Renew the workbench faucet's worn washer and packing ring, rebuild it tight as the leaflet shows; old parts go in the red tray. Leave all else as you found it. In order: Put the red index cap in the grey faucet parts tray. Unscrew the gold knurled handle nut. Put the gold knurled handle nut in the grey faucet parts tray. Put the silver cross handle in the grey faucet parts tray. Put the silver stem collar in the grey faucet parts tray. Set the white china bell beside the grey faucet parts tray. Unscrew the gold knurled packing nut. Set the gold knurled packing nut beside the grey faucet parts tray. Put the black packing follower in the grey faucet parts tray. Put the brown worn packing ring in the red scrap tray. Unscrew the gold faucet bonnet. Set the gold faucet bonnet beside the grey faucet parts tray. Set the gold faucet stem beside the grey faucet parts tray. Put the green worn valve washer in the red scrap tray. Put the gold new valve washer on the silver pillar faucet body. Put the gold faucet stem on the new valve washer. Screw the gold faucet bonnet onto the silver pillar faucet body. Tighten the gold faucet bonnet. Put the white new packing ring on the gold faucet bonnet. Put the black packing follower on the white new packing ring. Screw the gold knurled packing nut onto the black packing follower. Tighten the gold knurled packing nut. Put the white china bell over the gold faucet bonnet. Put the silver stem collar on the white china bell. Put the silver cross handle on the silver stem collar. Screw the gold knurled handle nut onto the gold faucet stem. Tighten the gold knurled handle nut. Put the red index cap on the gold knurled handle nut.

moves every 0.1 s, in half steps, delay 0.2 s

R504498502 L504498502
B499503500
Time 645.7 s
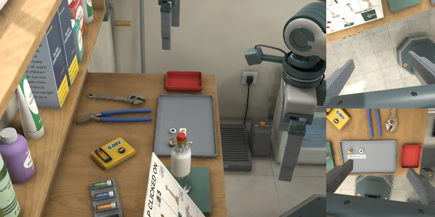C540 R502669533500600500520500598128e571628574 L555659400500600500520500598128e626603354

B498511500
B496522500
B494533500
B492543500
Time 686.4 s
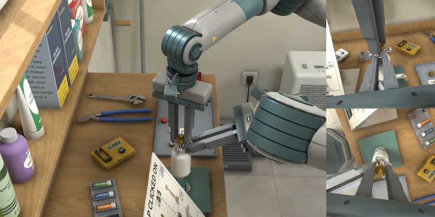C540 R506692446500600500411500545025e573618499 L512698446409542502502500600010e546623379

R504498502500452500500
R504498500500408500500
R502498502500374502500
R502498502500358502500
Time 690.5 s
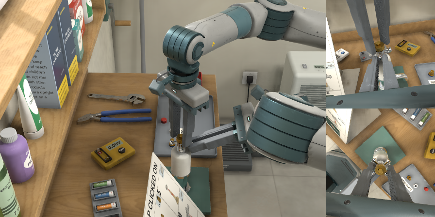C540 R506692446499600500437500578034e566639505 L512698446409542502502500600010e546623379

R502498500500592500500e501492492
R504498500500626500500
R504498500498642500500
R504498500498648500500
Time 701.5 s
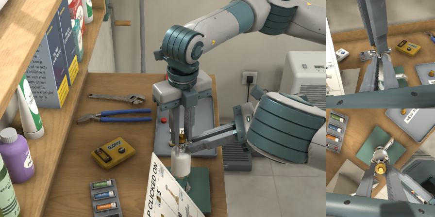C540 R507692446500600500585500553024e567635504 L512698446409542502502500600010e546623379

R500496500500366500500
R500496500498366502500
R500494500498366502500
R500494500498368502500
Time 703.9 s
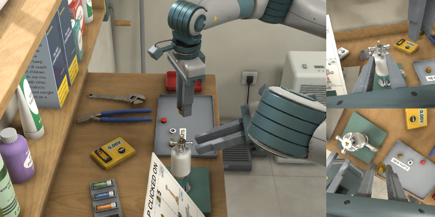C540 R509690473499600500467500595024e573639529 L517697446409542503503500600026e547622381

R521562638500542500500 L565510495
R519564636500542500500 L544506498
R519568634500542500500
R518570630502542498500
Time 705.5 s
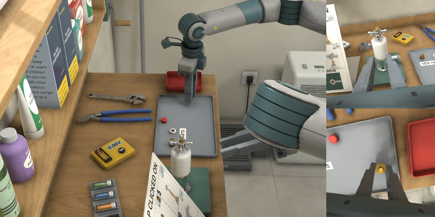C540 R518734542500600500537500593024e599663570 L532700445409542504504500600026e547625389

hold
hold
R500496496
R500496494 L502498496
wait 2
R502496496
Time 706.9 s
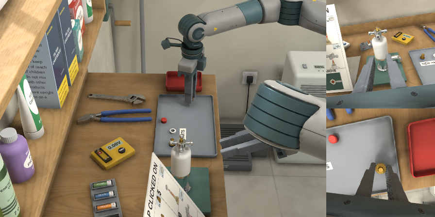C540 R518734542500600500537500593024e599663569 L532700445409542504504500600026e547625389

R502510498
R502512498
R502512496e494500496
R502512496e496502496 Le502496500
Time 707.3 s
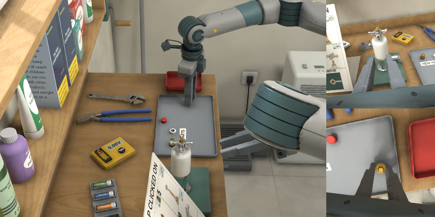C540 R518736542500600500537500593024e599664569 L532700445409542504504500600026e547625388

R500510496
R500508498
hold
hold
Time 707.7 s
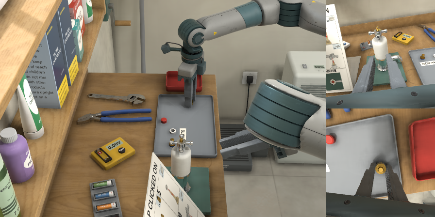C540 R518739542500600500537500593024e599664569 L532700445409542504504500600026e547625389

R502498498
hold
hold
R502498498500500500512
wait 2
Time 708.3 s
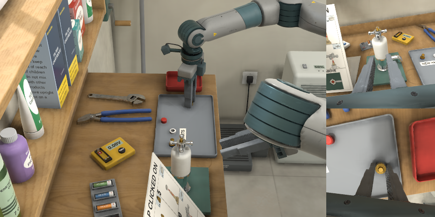C540 R518739542500600500537500593029e599664569 L532700445409542504504500600026e547625389

hold
R502484498
R502462498
R501430492
R500400480
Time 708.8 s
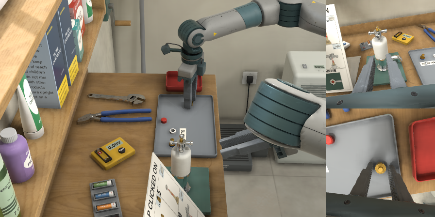C540 R518739542500600500537500593036e599664569 L532700445409542504504500600026e547625389

R497384460
R495380437500496500500
R494388419500492500500
R492398403500488500500
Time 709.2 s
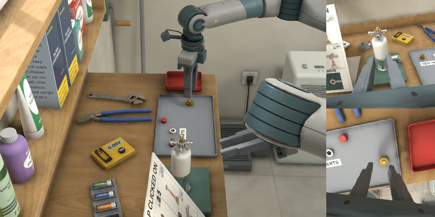C540 R517724539500600500537500593036e598658569 L532700445409542504504500600026e547625389

R489408391500486500534
R489416383500484500500
R488424377500484500500e447456430
R488430371500484500500e444458421
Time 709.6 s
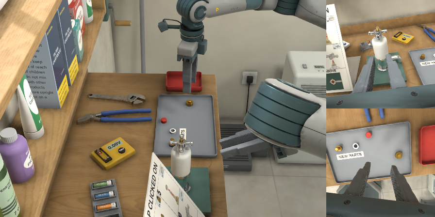C540 R516708524499600500531500595063e593650563 L532700445409542504504500600026e547625389

R488436369500484500500e446460417
R487442367500484500500
R487446367500484500500
R487452365500484500500
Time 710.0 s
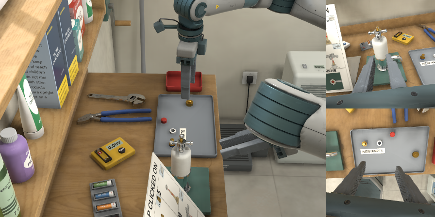C540 R513697504500600500523500597070e585643552 L532700445409542504504500600026e547625389

R487456363500484500500
R487460361500484500500
R485464360500484500500
R485470358500484500500
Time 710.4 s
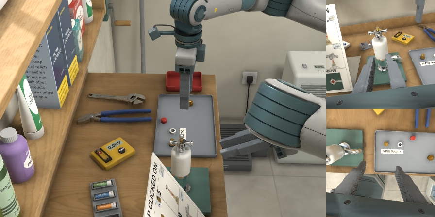C540 R511690482500600500514500599070e577638537 L532700445409542504504500600026e547625389

R487476361500486500500
R487486365500488502500
R489496383500490502500
R493510409
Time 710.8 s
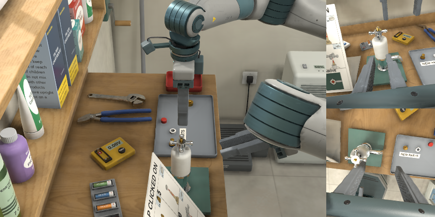C540 R508685460501600500506500600070e570635518 L532700444409542504504500600026e547625389

R497514442
hold
R501504488
hold
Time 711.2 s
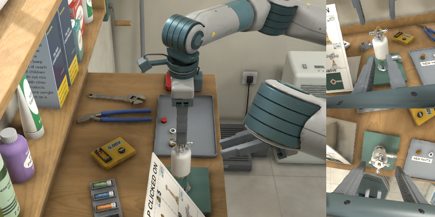C540 R506687446500600500502500600070e567635504 L532700444409542504504500600026e547625389

hold
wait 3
R504500502
R504500504
hold
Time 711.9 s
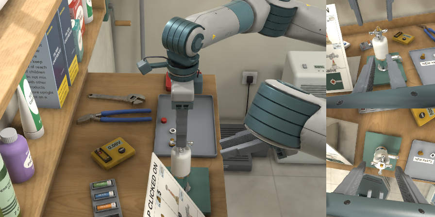C540 R506687445500600500502500600070e567635503 L532700444409542504504500600026e547625389

hold
hold
hold
R504514500500494500500
R504530502500490500500
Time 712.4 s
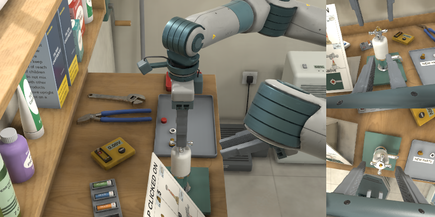C540 R506687446500600500502500600070e567636504 L532700444409542504504500600026e547625389

R504544502500490500500
R502546502
R502536500
R504522500
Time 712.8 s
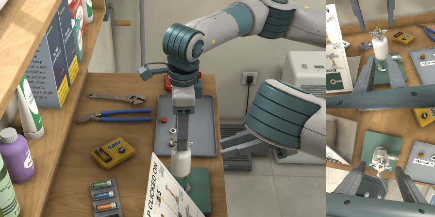C540 R506692446500600500498500600070e567638505 L532700444409542504504500600026e547625389

hold
hold
R502500498
R502500498500500500460
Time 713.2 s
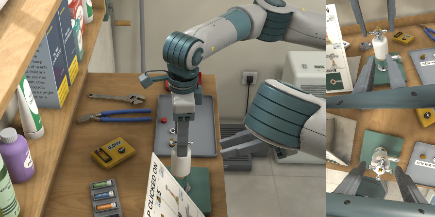C540 R507696446500600500497500600070e566641506 L532700444409542504504500600026e547625389

R502500498500500500460
R502498500500500500460
R502498500500500500490
R502498500500500500490
R502498500500500500490
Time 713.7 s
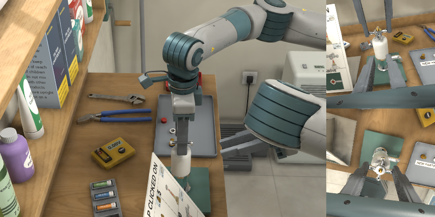C540 R506696446500600500497500600057e566641505 L532700444409542504504500600026e547625389

hold
hold
R504498500
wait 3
R502476500
R504452502
R505436510
